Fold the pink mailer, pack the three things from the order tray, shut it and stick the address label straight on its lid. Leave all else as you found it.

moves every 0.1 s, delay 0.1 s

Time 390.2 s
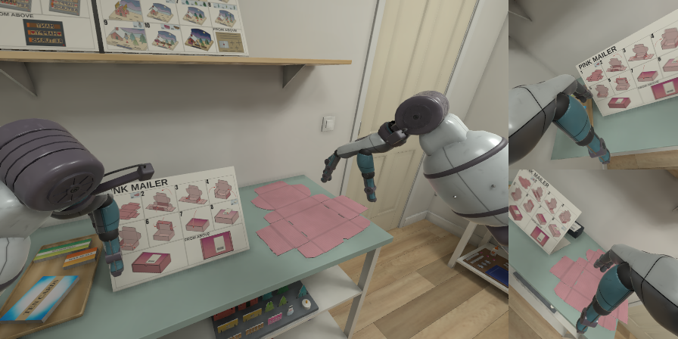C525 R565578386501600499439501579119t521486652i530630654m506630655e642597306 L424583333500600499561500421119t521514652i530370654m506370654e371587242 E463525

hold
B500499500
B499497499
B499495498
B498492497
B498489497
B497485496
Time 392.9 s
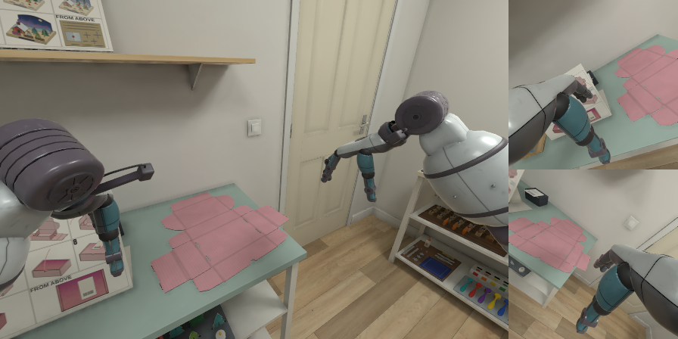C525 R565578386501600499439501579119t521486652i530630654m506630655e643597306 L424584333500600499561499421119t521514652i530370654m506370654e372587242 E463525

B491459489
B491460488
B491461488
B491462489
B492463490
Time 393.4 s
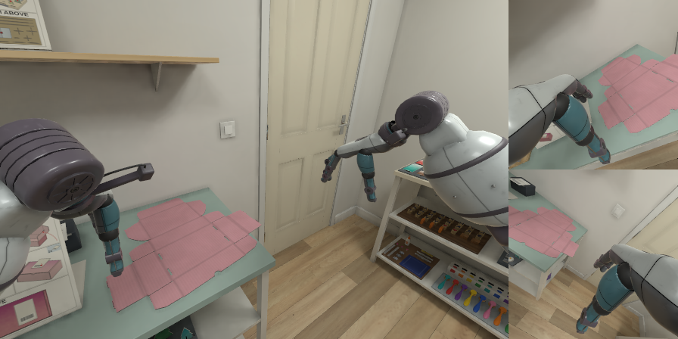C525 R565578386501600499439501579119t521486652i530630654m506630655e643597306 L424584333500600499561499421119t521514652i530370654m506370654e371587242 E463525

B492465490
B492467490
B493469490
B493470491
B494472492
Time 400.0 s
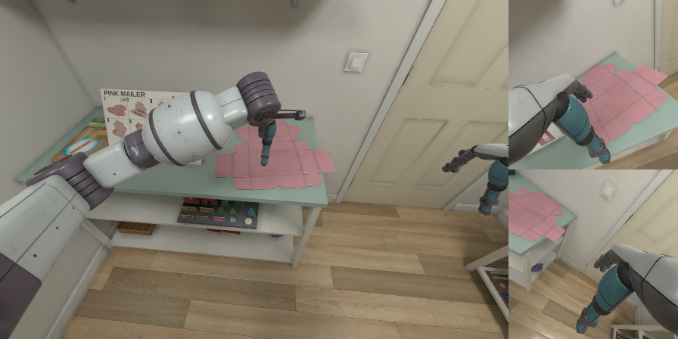C547 R637614341500600494505506600119t521486652i530630654m506630655e653604213 L505619384499600496495496400119t521514652i530370654m506370654e400593321 E506547

R461519552500498501500e484515555 L475517523498497500500
R461517554499498501500e479517557 L474515524498497500500
R460518554499498500500e474517557 L475516524
R460517553500497500500e471516555 L475516524499498500500
R461517552500497500500 L475515524499497500500
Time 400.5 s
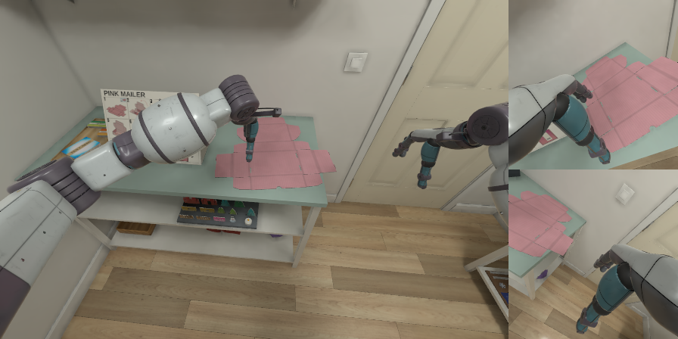C547 R617624368500600491501509600119t521486652i530630654m506630655e645610242 L492627396500600492499492400119t521514652i530370654m506370654e393593318 E506547

R461518552499498500500 L475515523498497499500
R461518553499498500500 L476515524498497499500
R461518553500498500500 L475516524
R461518553500498499500 L475517523499498500500e495498498
R461518553499498499500 L475515523499497500500e496497499
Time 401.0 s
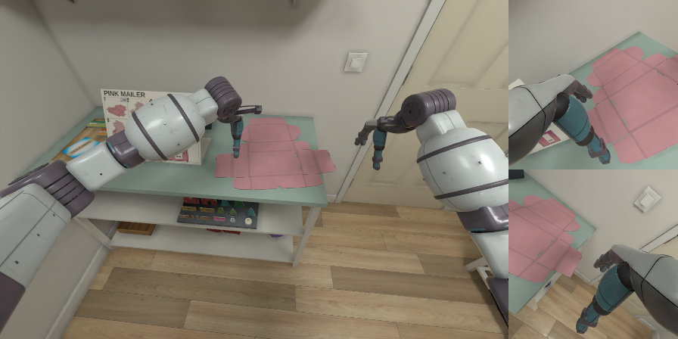C547 R597633394500599488497512599119t521486652i530630654m506630655e627615269 L479635408501599488504488401119t521514652i530370654m506370654e390594316 E506547

R461518553499497500500 L476515523499497500500e498498500
R462522551 L479522519499498500500
R463527549501498500500 L483528516
R466534545501499499500 L486531514
R470537539 L488529512
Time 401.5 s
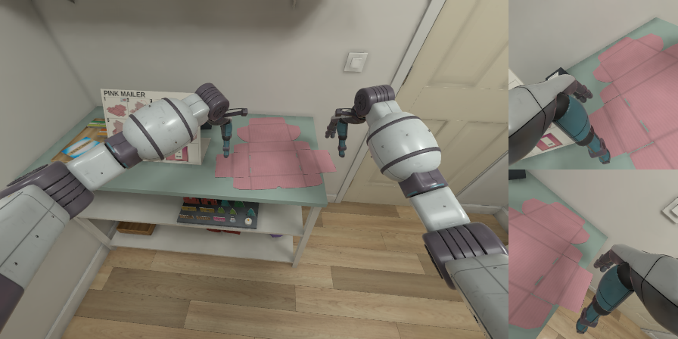C547 R578645420500599485493515599119t521486652i530630654m506630655e606612292 L468646418501599486507485401119t521514652i530370654m506370654e390594316 E506547

R481526524 L492519507
hold
R501499501
hold
hold
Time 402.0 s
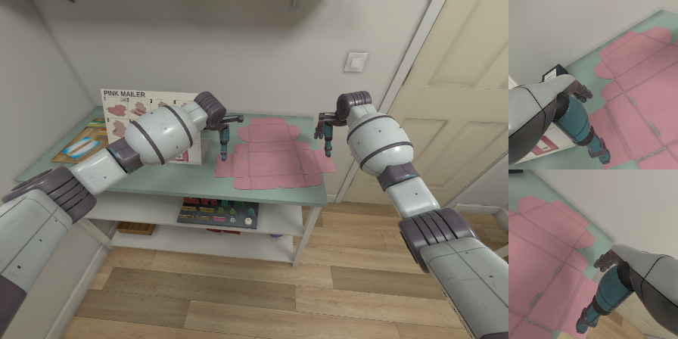C547 R572653428501599486493514599119t521486652i530630654m506630655e596611300 L465653421501599486507486401119t521514652i530370654m506370654e390597315 E506547

hold
R499501502 L499501502
R499501502 L499501502
hold
hold
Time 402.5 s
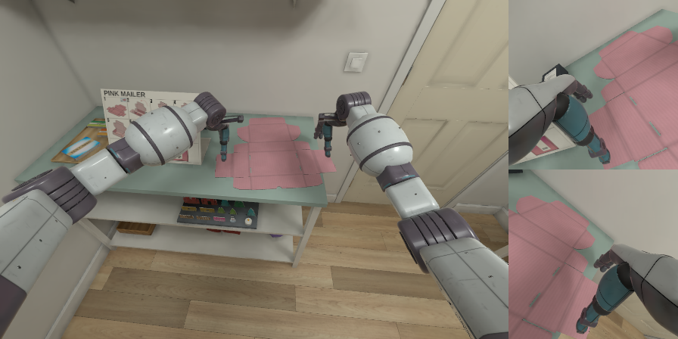C547 R572653428501599486493514599119t521486652i530630654m506630655e595611300 L465653421501599486507486401119t521514652i530370654m506370654e391597315 E506547

hold
hold
Le502504498
Le508516494
Le514527491
L501501499e519532489
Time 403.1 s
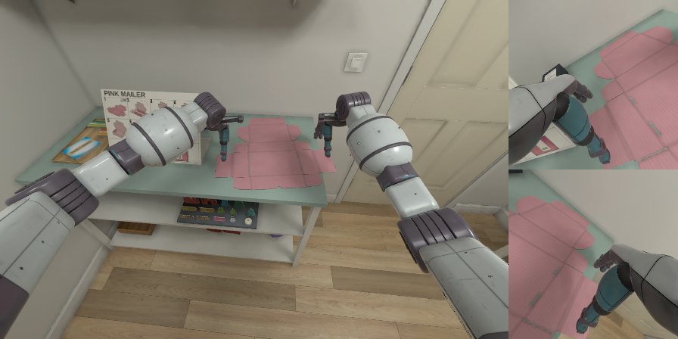C547 R572654429501599486493514599119t521486652i530630654m506630654e595611300 L465653421501599487507486401119t521514652i530370654m506370654e392600314 E506547

Le521531489
Le523529489
Le525529490
Le527528490
Le529526490
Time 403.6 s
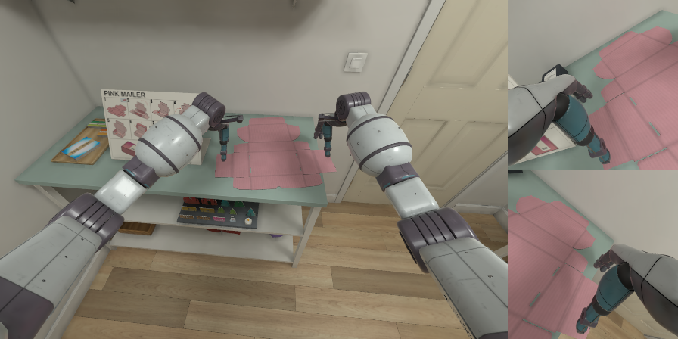C547 R572654429501599486493514599119t521486652i530630654m506630655e595611300 L465653421502599486507486401119t521514652i530370654m506370654e403615308 E506547

R500499500 L500500500e531524490
Le533522490
Le535521491
Le537519491
Le530514494
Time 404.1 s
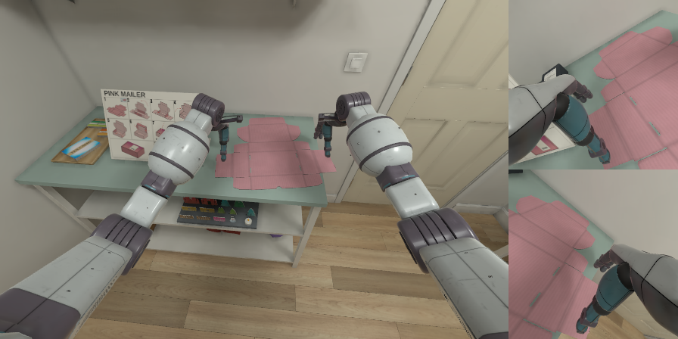C547 R572653429501599486493514599119t521486652i530630654m506630655e595611300 L465653421502599486507486401119t521514652i530370654m506370654e419627303 E506547

L501500500
hold
hold
hold
hold
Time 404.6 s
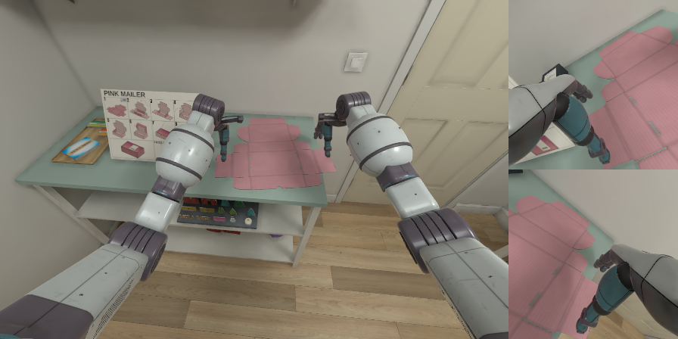C547 R572653428501599486493514599119t521486652i530630654m506630655e595611300 L465653421501599486507486401119t521514652i530370654m506370654e426631301 E506547

R499515500 L500515500
R498528500 L499528500
R498532499 L498532500
R499521501 L499522501
R500514500 L500515500
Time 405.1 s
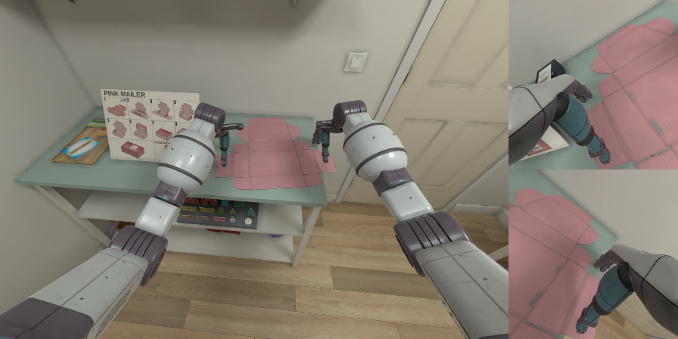C547 R571662428501599486493514599119t521486652i530630654m506630654e593613299 L465662421501599486507486401119t521514652i530370654m506370654e426633299 E506547

R500512499 L500512499
L500506500
R500503500
hold
hold
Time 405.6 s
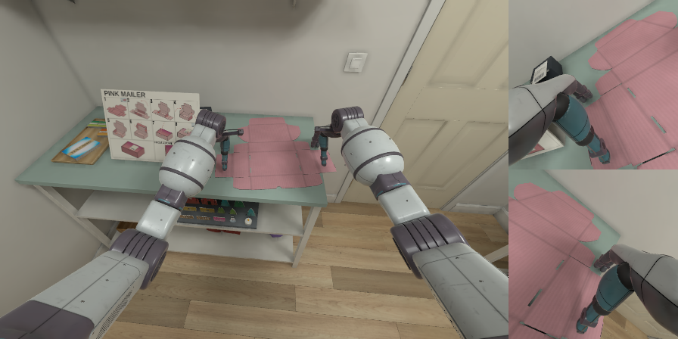C547 R571666429501599487493513599119t521486652i530630654m506630654e593615299 L465667421501599486507486401119t521514652i530370654m506370654e427634298 E506547

hold
Rm500501500
hold
R501502500 L501501500
hold
Rm500502500
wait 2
R501502493 L500501496
R501503486 L500502490
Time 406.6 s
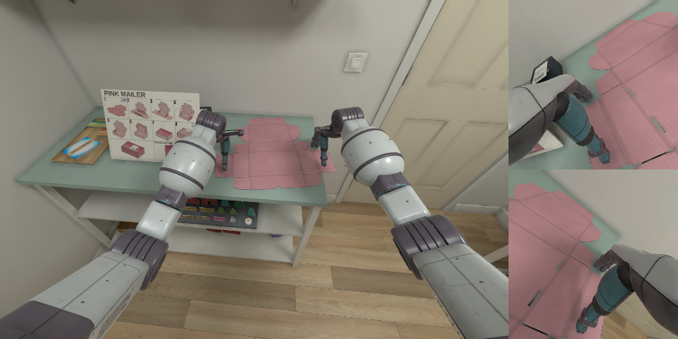C547 R571666428501599487493513599119t521486652i530630654m506630654e593615298 L465667421501599487507487401119t521514652i530370654m506369654e427634298 E506547

R500503478499501500500m500500501 L500502485499501500500
R498503472499502500500m500497501 L499502483
R497503469498503500500m500496502 L497502481499502500500m500503501
R496503468498503501500m500495501 L496502478499502500500
R496503467m500494501 L495502477499503500500m500503501
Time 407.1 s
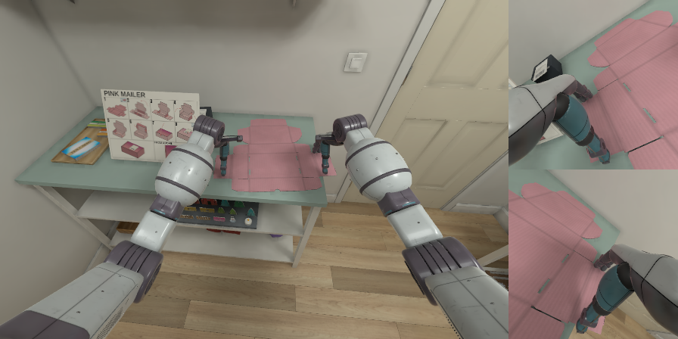C547 R570667416501599488496512599119t521486652i530630653m506634654e598622288 L464667413500599488505488401119t521514652i530370653m506368654e424638292 E506547

R496503466498502500500m501494501e514511476 L495502476498503500500m500504501
R495502465497503500500m501494501 L495502475498503500500
R495502464497503500500m501494501 L495502474498503500500
R495503463497503501500 L495502474498503500500
R495503463498503501500m500496501 L494502474498503499500
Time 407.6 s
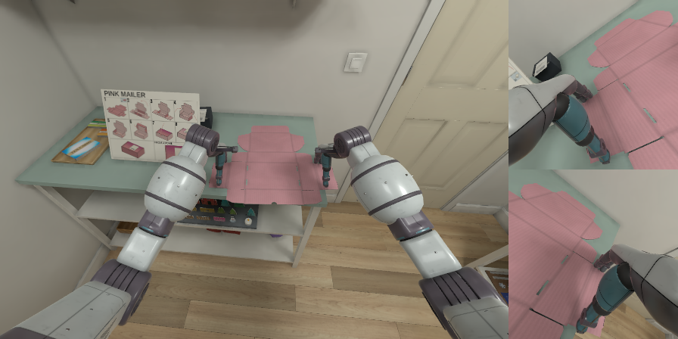C547 R568667399501599488500512599119t521486652i530630653m506630654e605629275 L462667400499599488500488401119t521514652i530370653m506369654e418643282 E506547

R495503463498503500500 L494502474498503499500m500503501
R495503463497503500500 L495503473498503500500
R495503466497503500500 L496503475498503500500
R496503470497503501500m499498501 L496503478498503500500
R497503476 L496503482
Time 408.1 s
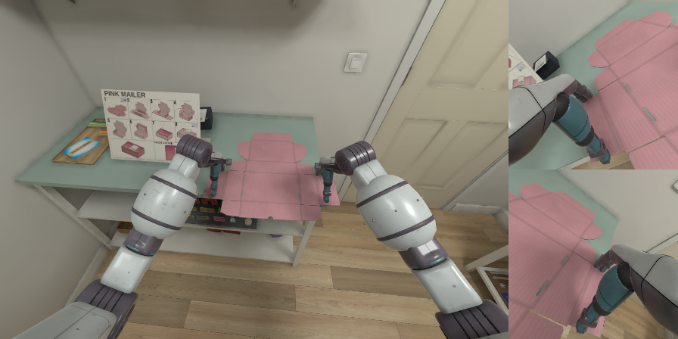C547 R565667381500599489506511599119t521486652i530630653m506629655e610635261 L460667387499599488494488401119t521514652i530370653m506370655e411647272 E506547

R498503481497502500500m500498500 L497503486497501500500m500503500
R498504489m500497500 L498503492497501500500
hold
L500502500498500500500
L500502500
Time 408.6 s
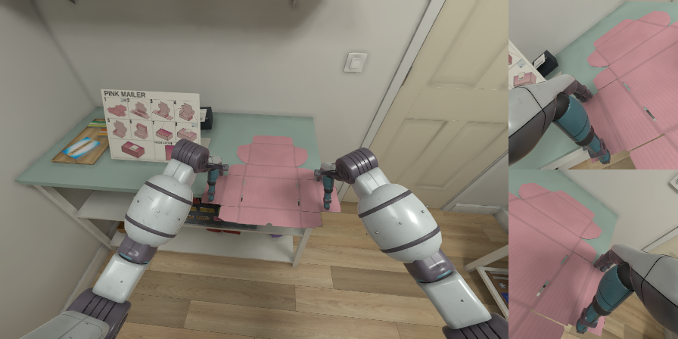C547 R565667375499599488508512599119t521486652i530630653m506631654e612636255 L459667382499599488492488401119t521514652i530370653m506370654e409648268 E506547

R500501500498500501500 L501500499
R502490505499502503500 L506487496500504502500m500503501
R505480513501504506500 L513475492503510504500
R510479527504508510500m500500501e497496512 L524475487507517507500m500499500
R514490537507511513500m500502500 L534489480509523509500m500498500
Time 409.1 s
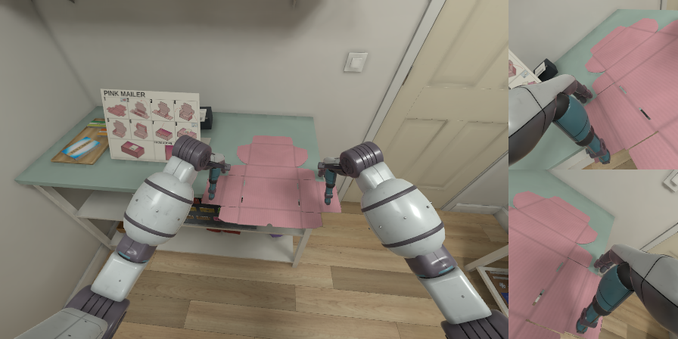C547 R566661378493599490511511599119t521486652i530630653m506628655e612636256 L462660380494599492483491402119t521514652i530370653m506372655e408647268 E506547

R516496542508513515500 L539497477510527511500m500498500
R516497543509514516500m500502499 L538497477511527511500
R515497543509514516500 L538497477511527510500
R515498542509514515500 L538499476511527510500
R515497543510514515500 L537498477511527510500
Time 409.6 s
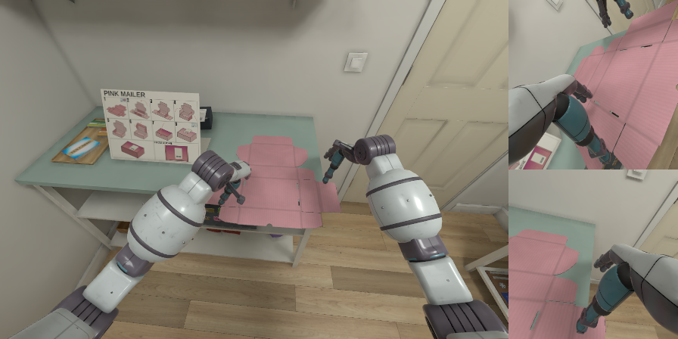C547 R572659401466594507532505595119t521486652i530630653m506630654e605637262 L481658370476596518441501419119t521514652i530370653m506370655e402646267 E506547

R515498542510514515500 L537499477511527510500
R514502538511514515500 L534501478512527509500
R511504534512514515500 L530505478514526507500
R508507527513514515500 L524510479516525505500
R506508522514514515500 L520514481519525503500
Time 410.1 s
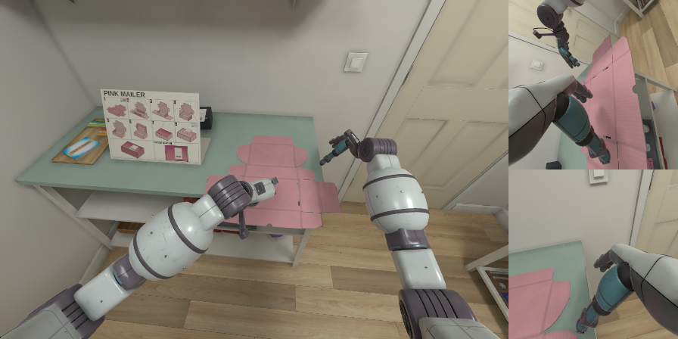C547 R578658422446578532552501585119t521486652i530630653m506631654e594639268 L498657359477583551411502455119t521514652i530370653m506370655e395643266 E506547

R505510520515515515500 L518516483520525502500
R504511520515515515500e471512497 L517517483520524502500
R503512520515514515500e475508499 L517517484520524502500
R503511519513513514500e475506503 L516517485519523501500
R502508512509509509500 L509517490512516500500
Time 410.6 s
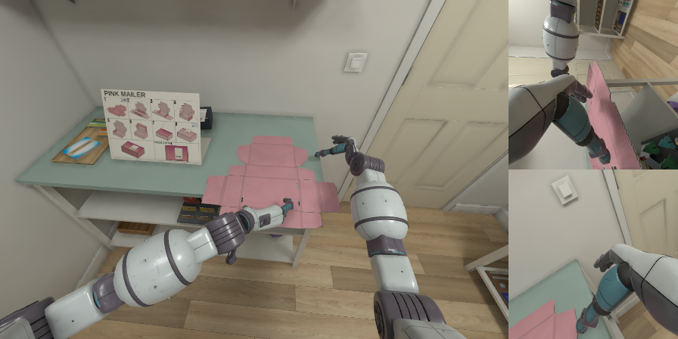C547 R580661434439551561571499570119t521486652i530630653m506631654e582644268 L509664352502559581400505498119t521514652i530370654m506370655e383639259 E506547

L503515496
L500512501
L500513500
L500513500500500500500
R499502501 L500512500
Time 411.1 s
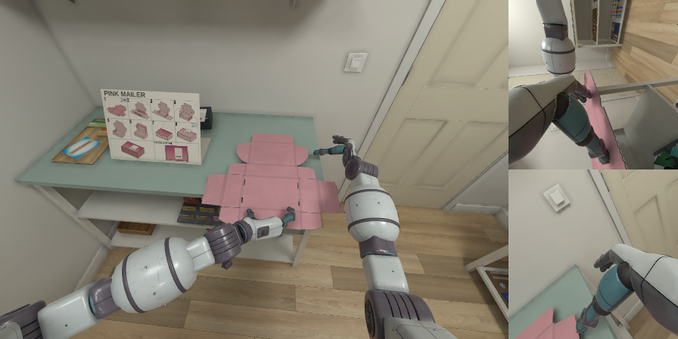C547 R580662436441544567575500566119t521486652i530630653m506631654e577645269 L511671351510553584400505508119t520514652i530370653m506370655e379637257 E506547

R493508506501500499500 L500508500
R486513511502498498500 Lt502500500
R480511515502495498500
R479505517502493498500
R478501517502492499500
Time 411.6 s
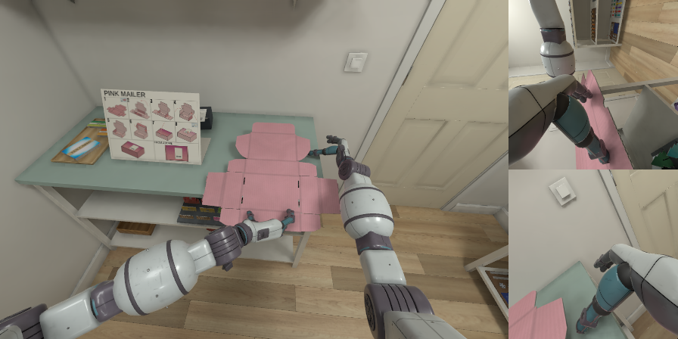C547 R574666441439544566572496570119t521486652i530630653m506631654e577643272 L511673351510553585400505508119t521514652i530370653m506370655e380638256 E506547

R477500516502492500500 L500501500t502500500
R477499516502492500500
R479500515501492499500 L500499501
R488500509 L500488502
R496500503500498500500 L501477506
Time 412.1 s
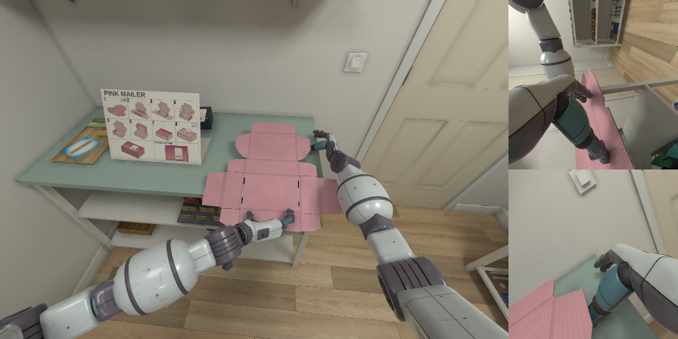C547 R562666449431542558562493578119t521486652i530630653m506631654e586633282 L511673351509553584400505508119t522514652i530370654m506370655e380638256 E506547

L502474519
L503480534t499500500
L504490548
L504499552
L503509541
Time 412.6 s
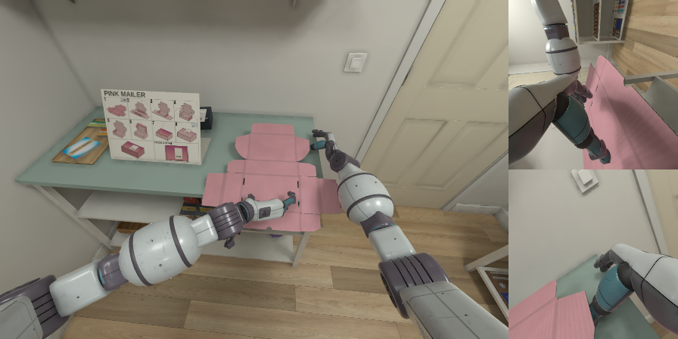C547 R562666449430542558561493579119t521486652i530630653m506631654e587632284 L512664366509553585400505508119t522514652i530370654m506370655e381633269 E506547

L502515523
L500518508
L500515502
L500511500
hold
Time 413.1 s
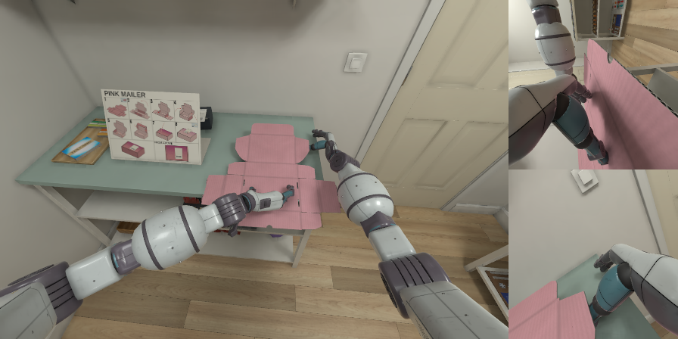C547 R561666449430542558561493579119t521486652i530630653m506631654e587632284 L513670376510552585400505508119t518514651i528370653m506370655e385632276 E506547

Lt505499501
Lt506499501i504500500
L499506500t507498501
Rt502500500 L499508501t508498501i505500500
R500500501500499500500 L499510501t509498501
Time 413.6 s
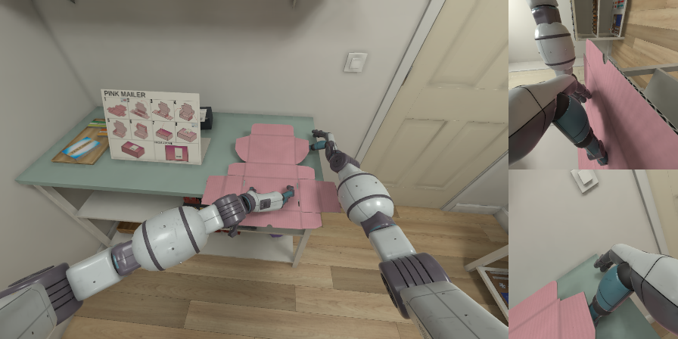C547 R561666449430542558561493579119t521486652i530630653m506631654e587632284 L513670375510552585400506508119t518514651i528370653m506370655e385632276 E506547

R496498499501496501500t502499500 Li505501501
R493497497501493502500e514491503 Lt510498501
R492496496502491502500e507495502 Lt511498501i506501501
R491494497502490502500 Lt512498501
R490494496502490503500 Lt512497501i507501500
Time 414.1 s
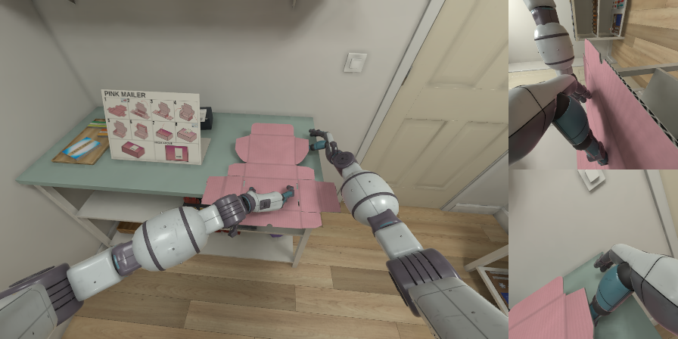C547 R558664447423539551552492585119t522487652i530630653m506631654e591629285 L513670376510552585400506508119t518515651i528370653m506370655e385633276 E506547

R485490494504485504500t501498499e481504507 Lt513496501
R478488489505479505500e479499513 Lt514496502i507502501
R475485486506477506500e485493515 Lt514495502i507504502
R476483484505479505500 L500510500
R477486479503482504500 Lt514495501i507503501
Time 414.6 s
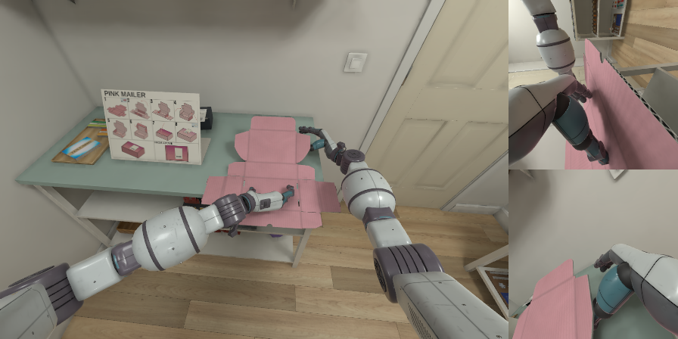C547 R548657440408528527524487596119t521487652i530630653m506631654e584629289 L513670376510552585400506508119t519515651i529370653m506370655e386633276 E506547

R480486475501485503500 Lt515495501
R479492473499484500500
R479496473499483497500t503497499 Lt516495501
R478500473500483493500 Li506505501
R480504471500486489500t502498499 Li506506502
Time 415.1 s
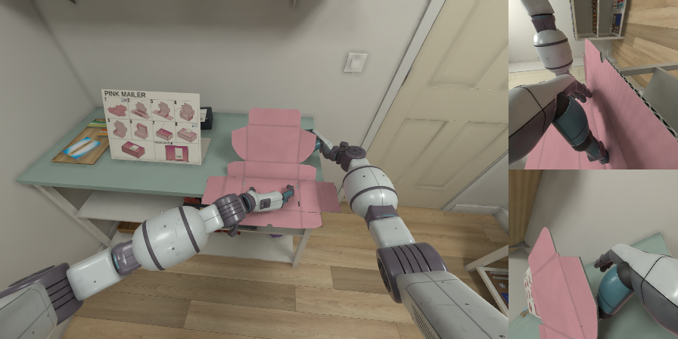C547 R536652425404529499495485599119t522488652i530630653m506631654e585628290 L513670376510552585400505508119t520514651i530369653m506370655e386633276 E506547

R486506468500493487500t502498499e525510475 Lt515496501i506509503
R492507465501501486500t503498499e533516460 Lt514496501i506510503
R499508464501509485500t502499500 Li505513504
R502504467502514485500t501500500 Lt513496501i505514504
R502504477502511490500t500501500 Lt512496501i505514504
